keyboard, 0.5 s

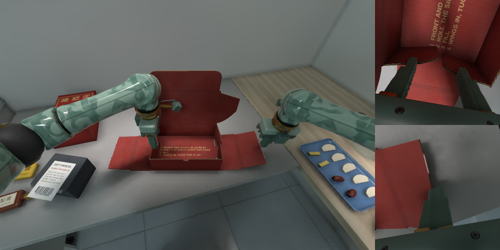R 281 488 349, -7 99 11, 100 7 1, 0. L -115 461 355, -1 100 0, 0 0 -100, 57. Base. Head 0 48. Camera 547, 0 74 67, 100 0 0

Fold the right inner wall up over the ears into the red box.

R> d26 f44 w1 j1
